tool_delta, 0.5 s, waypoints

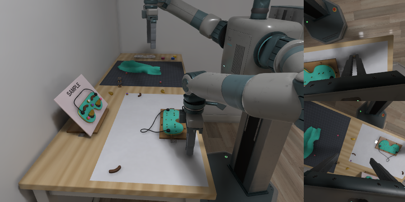R -4 221 1065, 0 100 0, 15 0 -99, 128. L 136 494 561, 1 100 0, -6 0 -100, 13. Base. Camera 516, 0 47 88, 100 0 0

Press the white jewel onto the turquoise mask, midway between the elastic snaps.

R501499499500500500500 L464415456499500500487 B499500500
